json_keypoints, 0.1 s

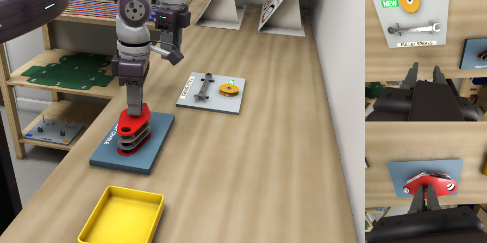R 402 -14 91, -1 -1 -100, 25 -97 0, 12. L 390 251 124, -1 0 -100, -14 -99 0, 40. Base. Camera 725 -704 517, -25 82 -52, 95 32 4
{"right": {"points": [403.4, -12.7, 210.9, 398.3, 1.9, 90.8, 406.2, -28.9, 90.9]}, "left": {"points": [390.9, 250.7, 244.3, 385.4, 220.7, 124.3, 394.1, 280.4, 124.2]}, "base": [0.0, 0.0, 0.000]}

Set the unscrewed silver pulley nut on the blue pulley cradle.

{"right": {"points": [404.0, -12.9, 210.0, 400.1, -3.5, 90.0, 404.8, -23.0, 90.0]}, "left": {"points": [391.0, 250.9, 244.2, 385.5, 221.0, 124.3, 394.2, 280.7, 124.1]}}
